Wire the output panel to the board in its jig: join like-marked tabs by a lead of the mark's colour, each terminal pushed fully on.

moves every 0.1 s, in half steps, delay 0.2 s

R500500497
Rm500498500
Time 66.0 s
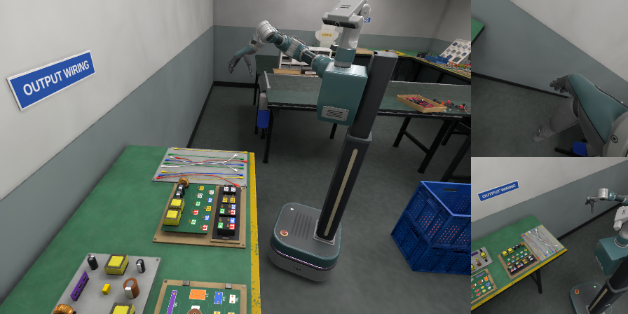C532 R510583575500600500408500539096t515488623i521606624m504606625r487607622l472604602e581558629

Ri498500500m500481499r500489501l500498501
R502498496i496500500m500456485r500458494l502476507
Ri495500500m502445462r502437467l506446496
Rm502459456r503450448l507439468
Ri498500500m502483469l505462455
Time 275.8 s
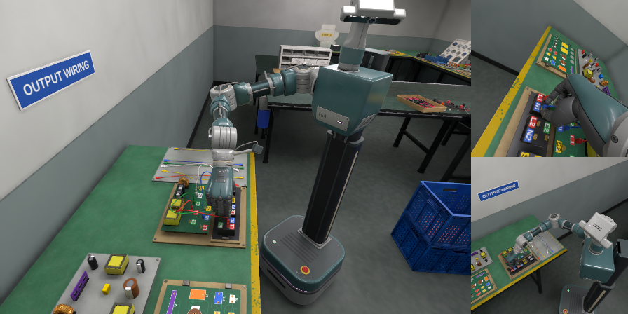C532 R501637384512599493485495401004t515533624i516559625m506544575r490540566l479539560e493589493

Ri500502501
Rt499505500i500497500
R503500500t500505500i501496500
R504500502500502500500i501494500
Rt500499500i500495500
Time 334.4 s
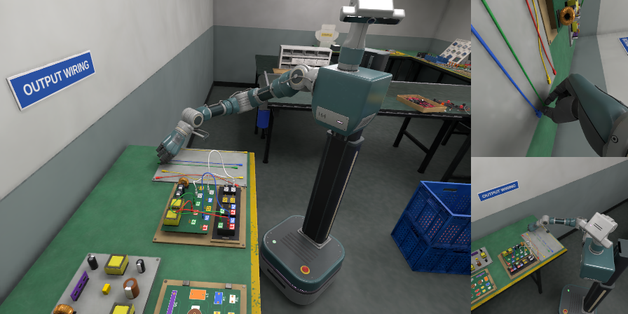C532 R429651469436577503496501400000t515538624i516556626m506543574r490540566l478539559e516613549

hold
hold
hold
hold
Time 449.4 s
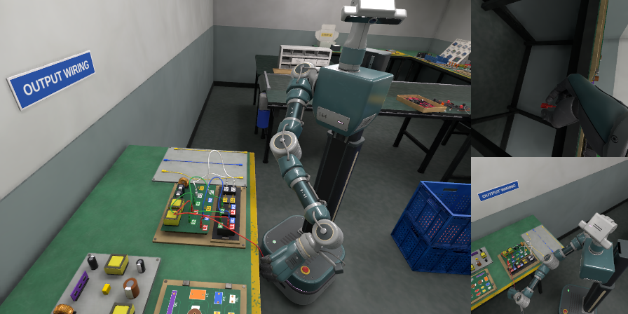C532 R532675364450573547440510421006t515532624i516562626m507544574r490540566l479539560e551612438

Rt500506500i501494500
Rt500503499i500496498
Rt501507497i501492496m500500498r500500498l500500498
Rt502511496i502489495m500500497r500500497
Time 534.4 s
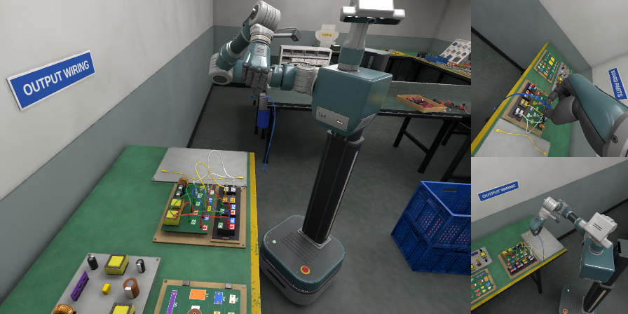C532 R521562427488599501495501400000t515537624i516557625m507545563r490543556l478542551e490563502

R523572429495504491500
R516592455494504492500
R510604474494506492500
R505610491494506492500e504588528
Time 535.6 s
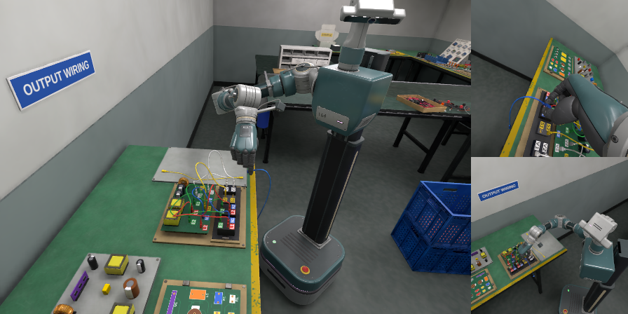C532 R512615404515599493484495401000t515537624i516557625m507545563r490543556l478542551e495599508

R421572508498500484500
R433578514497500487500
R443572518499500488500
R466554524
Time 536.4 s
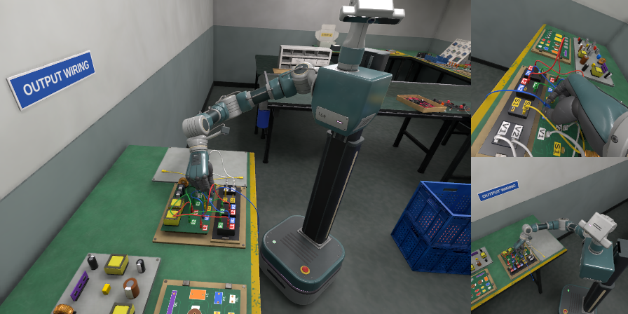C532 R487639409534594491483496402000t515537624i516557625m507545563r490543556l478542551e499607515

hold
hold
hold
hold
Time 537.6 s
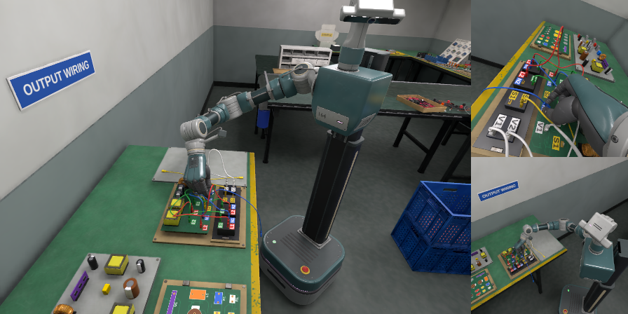C532 R484643410534594491483496401000t515537624i516557625m507545563r490543556l478542551e500608514

R500496503501500512500
R498496501501500512500
R497496500501500512500
R497498500501500512500
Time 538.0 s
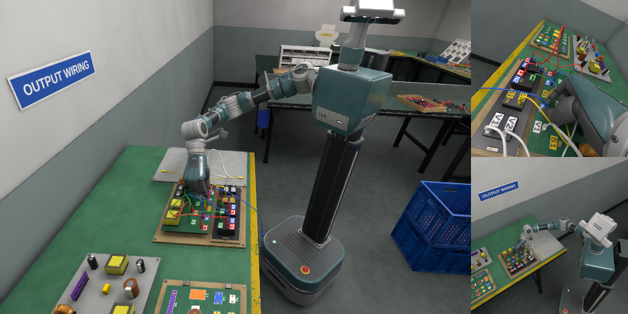C532 R483643410527596491484495401000t514536624i516557625m507545563r490543556l478542551e499607515

R498498501501500512500
R498500501501500512500
R500502500502500509500
R503502500
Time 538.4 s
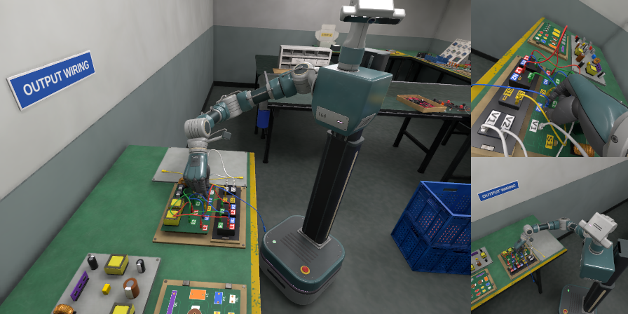C532 R482643410519598492484495401000t515536624i516556625m507545562r490543556l478542551e499606516

hold
hold
hold
hold
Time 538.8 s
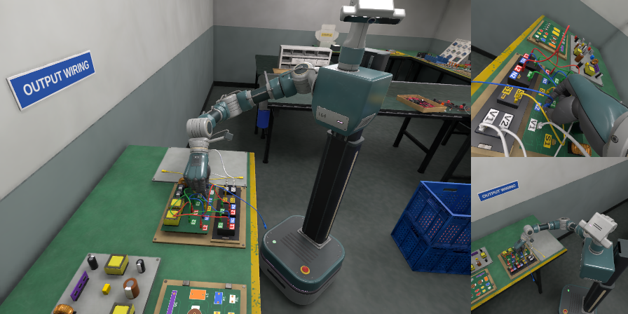C532 R482643410517598492484495401000t515536624i516556625m507545562r490543556l478542551e499606516

R504498499t502515495i503486495
R507496499t502516494i503484494
R506500498
R504504499t502516494e497496502
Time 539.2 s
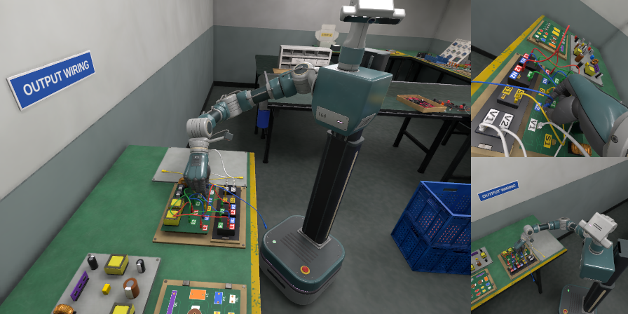C532 R482643410517598493484495401000t515536624i517557626m507545562r490543556l478542551e499606516

R504504499
R504504499
R504504499
hold
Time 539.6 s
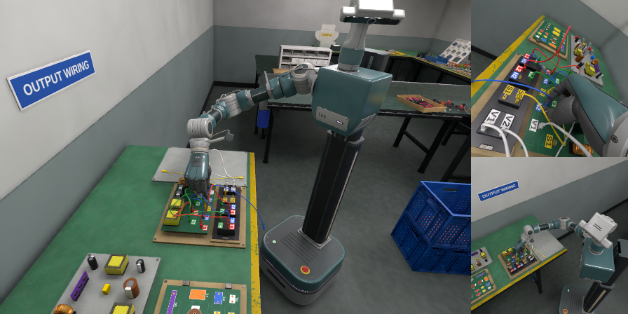C532 R482643410517598492484495401000t515537624i517557626m507545562r490543556l478542551e499606516

hold
hold
hold
hold
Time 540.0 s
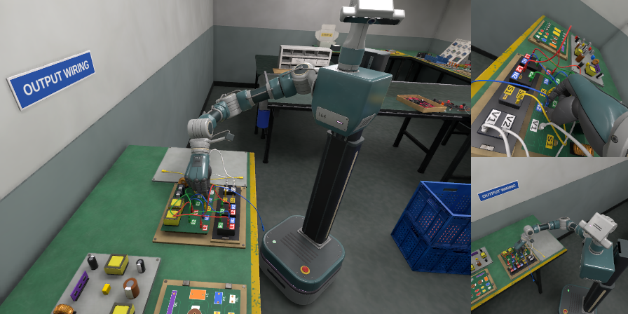C532 R483643410517598492484495401000t515537624i517557626m507545562r490543556l478542551e499606516

R500502500
R499504498t503522491i503478490
R499506498t503523490i504476489
R500508500t503524490
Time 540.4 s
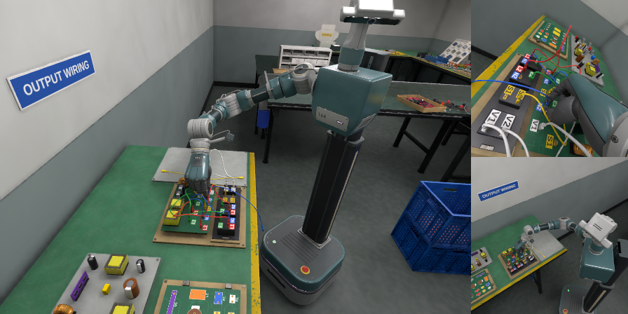C532 R482643410517598492484495401000t515537624i517557626m507545562r490543556l478542551e499606516

R501510502
R503512500
hold
hold
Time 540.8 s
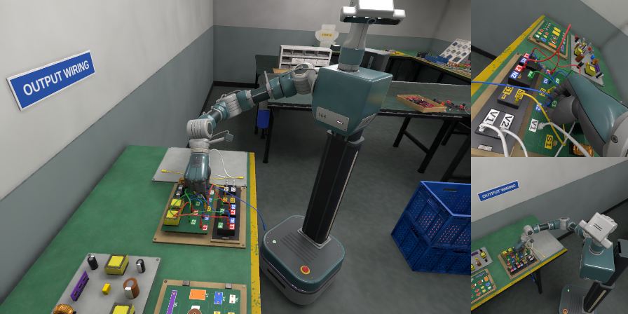C532 R482644410517598492484495401000t515537624i516557625m507545562r490543556l478542551e499606516

hold
hold
R504512502
R504514502t503526488i505473487
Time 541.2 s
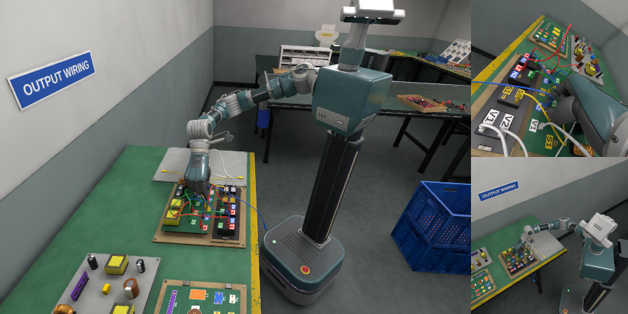C532 R482644410517598492484495401000t515537624i516557625m507545562r490543556l478542551e499606516

R504516502t504527488
R504518502
R504518502i505472486
hold
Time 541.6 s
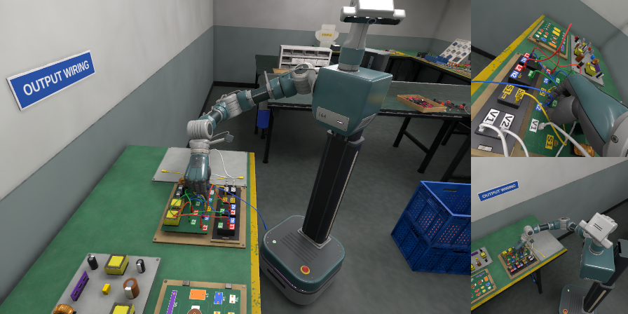C532 R482644410517598492484494401000t515538624i517557626m507545562r490543556l478542551e499606516

hold
hold
hold
hold
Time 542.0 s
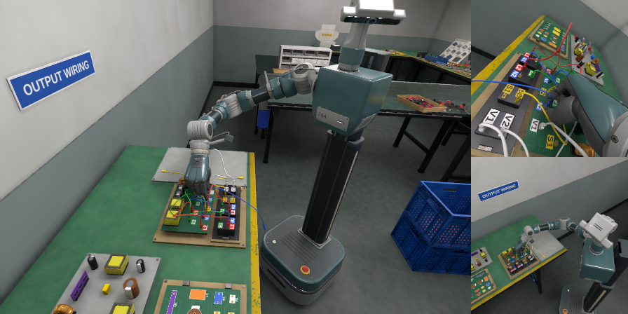C532 R482645410517598492484494401000t515538624i516557625m507545562r490543556l478542551e499606516

R502518503t504531485i506469483
R502522503t505533483i507466481
R502524503t505534482
R504526505i507466480
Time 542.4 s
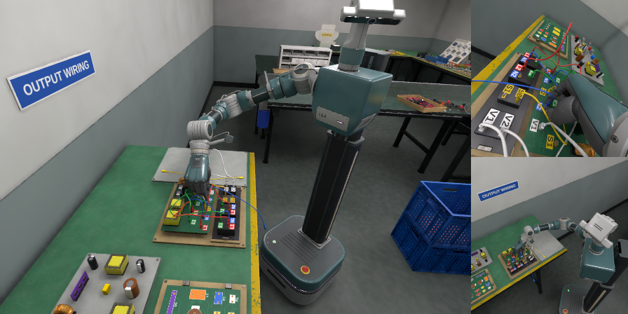C532 R482645410517598492484494401000t515538624i516556625m507545562r490543556l478542551e499607516

hold
hold
hold
R504508502t505533484i507466481
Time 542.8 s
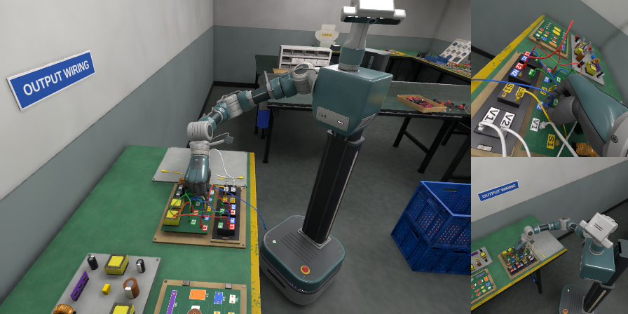C532 R482646410516598491484494401000t515538624i516557625m507545562r490543556l478542551e499607516

R503496500t503524490i505475488m500500502r500499502l500499501
R503494500t501507497i501491496m500497506r500499504l501498505
Rt501497500i500503500m500500507r500498508l500499505
Rt501496501i500504500m500500506l500499504
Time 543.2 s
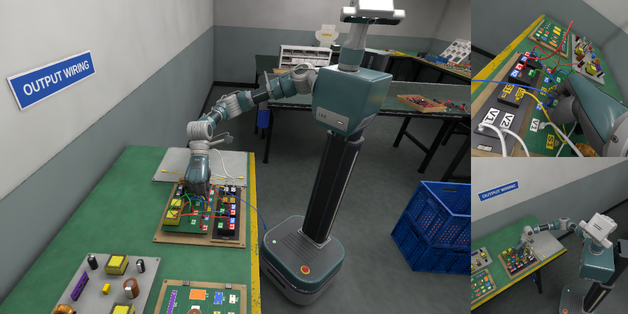C532 R482645410517598493484495401000t514537624i516557625m507544565r490542558l478541553e499606516

Rt501495501m499500505r500500504
Rt500496501m499500505r500500502l500500502
Rm499500505r500500502
Rm500501506
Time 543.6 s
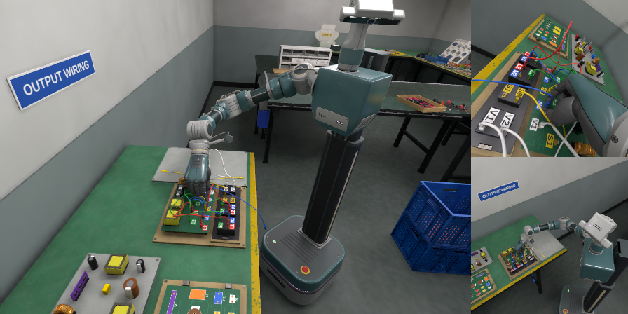C532 R482645410517598493484495401004t515533625i516561626m506543572r490541564l478540557e499606516

Ri500499500l501500501
R503500498
hold
Rt499500499l500499501
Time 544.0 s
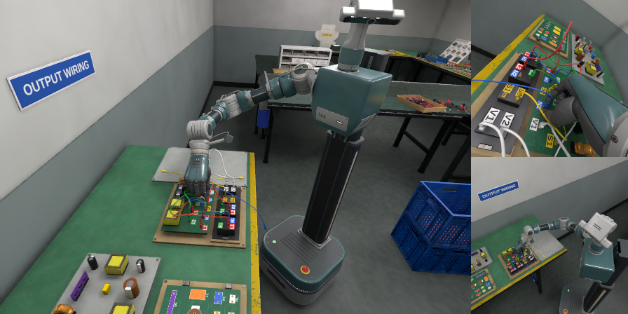C532 R482645410517598493484495401005t515532625i516561626m506544578r490541566l479540558e499606516

hold
Rt500501499
Rm500500499
R504498499
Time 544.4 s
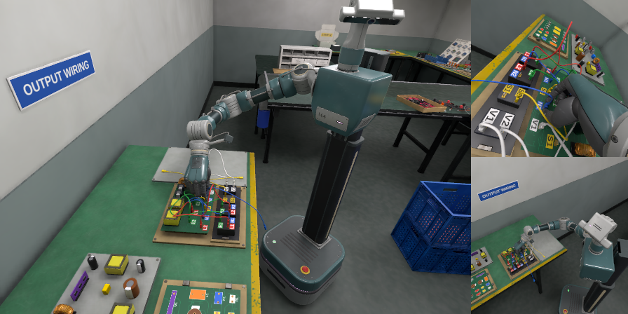C532 R482645410517598493484495401004t515533624i516560626m506544578r490541566l478539559e499606516

R504492499501500504500m500499498
R503482500502500509500t500500501m500499498
R503484500502500509500m500500498
R503492500m500500498
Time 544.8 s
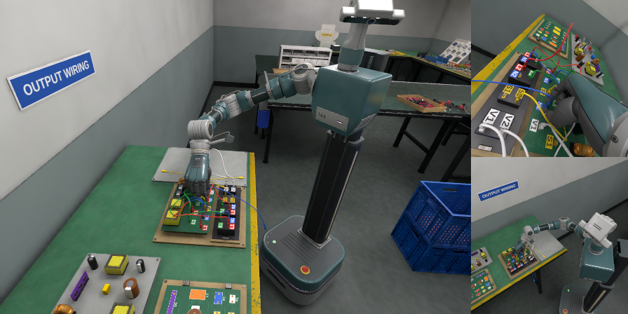C532 R482643410514599493484495401003t515533624i516560625m506543576r490541566l478539559e499606516

hold
hold
hold
hold
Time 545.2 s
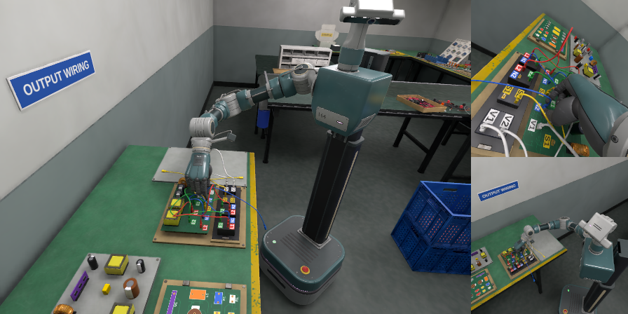C532 R482643410512599494485495401003t515533625i516560625m506543574r490541566l478539559e498605516

R501498502
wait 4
R503480500t500503499i500497499
R504456499t501508498i501493498m500500498r500500499l501500499
R510430497t500502500i500499500m500501500r500499500l501500500
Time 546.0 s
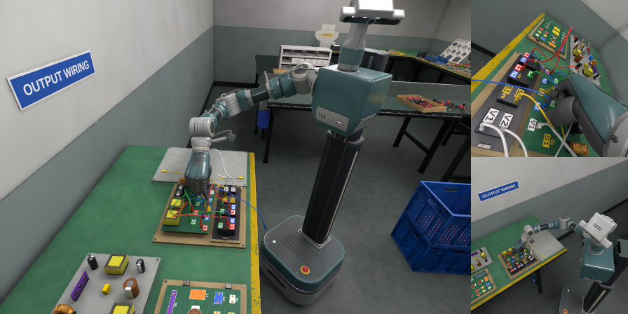C532 R482642410512599494485496401003t515533625i516560625m506543574r490541566l478539559e498605516

R521420491500498500500t500505499i500497499m500500499r500500499l500500499
R541434471498498501500t501508498i501493498m500500497r500500497l500500498
R560462451t500497501i500502501m500500501r500500501l500500501
R564504443
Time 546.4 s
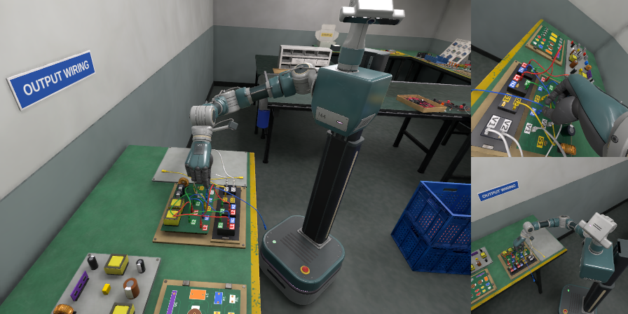C532 R484628409512599493485495401000t515539623i516555624m506544573r490540565l479539558e496600513

R553534451r500500502
R530548470i499502500
R510544487e506514495
R502528499
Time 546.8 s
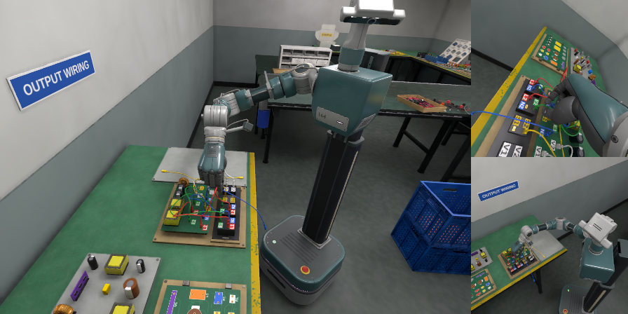C532 R496630398512599493486495401000t515536625i516558625m506544574r490540566l479539560e497604505

hold
hold
hold
hold
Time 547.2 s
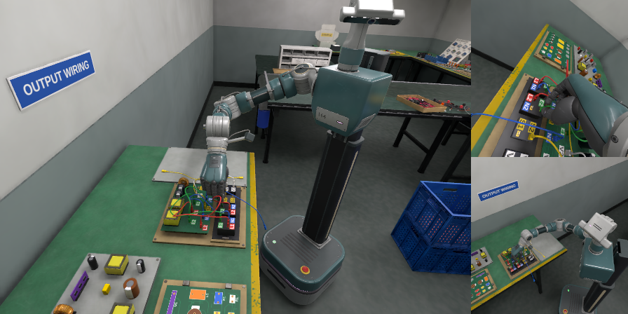C532 R496635397512599493485495401001t515535625i516558625m506544574r490540566l479539560e498604505

R502506499
R502512499
R503514500
R503512500
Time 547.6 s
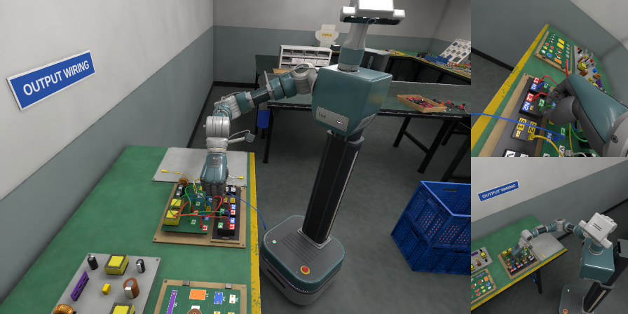C532 R496636397512599493485495401001t515535625i516558625m506544574r490540566l479539560e498605505

hold
hold
R503500500
Ri500500501
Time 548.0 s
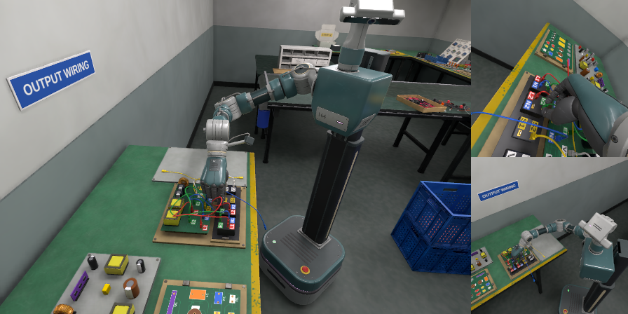C532 R496638397512599493485495401001t515535625i516558625m506544574r490540566l479539560e498606505

hold
hold
Rt500506500i501495500
Ri501493500
Rt500506500i501492499
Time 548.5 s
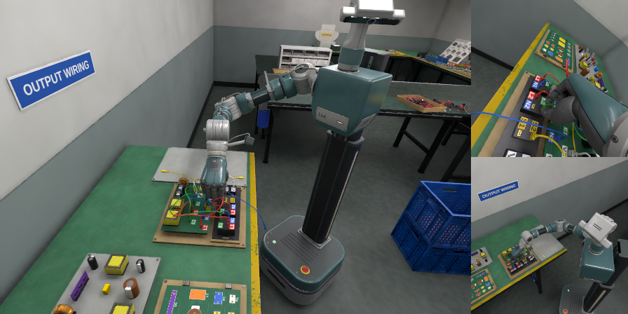C532 R496638397512599493485495401001t515535625i516558626m506544574r490540566l479539560e498606506

R502500499t500505498i501493498
Rt501511497i502488497m500500498r500500498l500500499
Rt501513496i502487496m500500497r500500497l501500497
Rt501514495i502486495m500500497
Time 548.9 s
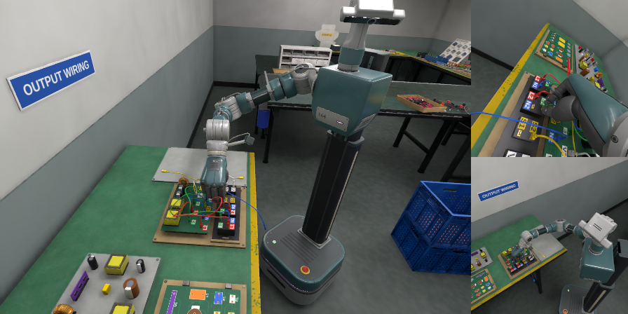C532 R496638397512599493485495401000t515538625i516555626m506544574r490540566l479539560e498606505

Rt501515495i502485495m500500497r500500497l501501497
Rt501514495m500500497r500500497l501500497
Rt501513496i502487496m500500497r500500497
Rt501514495i502486495m500500497r500500497l500500498
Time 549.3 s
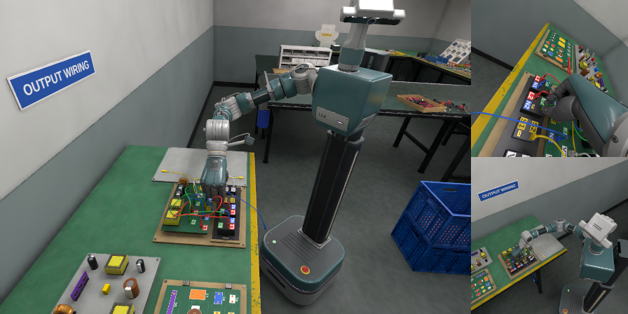C532 R496638397512599493485495401000t515539625i517554626m506544570r490540562l479539556e498606505

R501496502m500500497r500500497l500500498
Rm500500497
Rt501515495m500500497r499501498l500501498
hold
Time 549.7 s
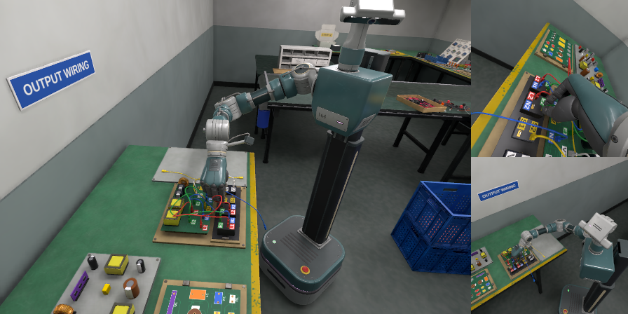C532 R496638397512599493485495401000t515538625i517553626m506544566r491540558l479539553e498606505

Rm500501498
Rr500501499l500501499
Rt501514496i501488496l500501500
R503498500t500506497i500495498m500499503r500500502l500500502
Rt500496499i498508501m500500506r500499506l501499505
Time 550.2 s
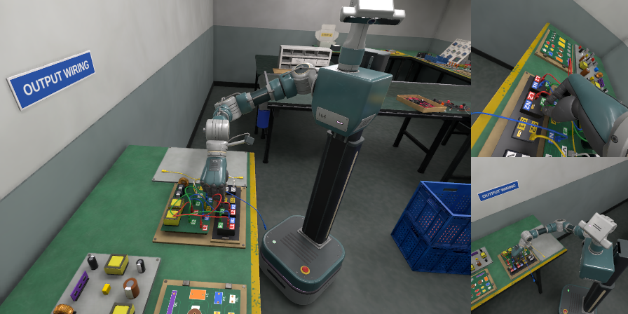C532 R496638397512599493485495401000t515538625i517553626m506545563r490541557l478541551e498606505

Rt500491499i498513500m500498509l501498507
R503492500t500491500i498516500m500499508
R502476499t500494500r500500502l500499504
R507456499t500498500i500504498r500500502
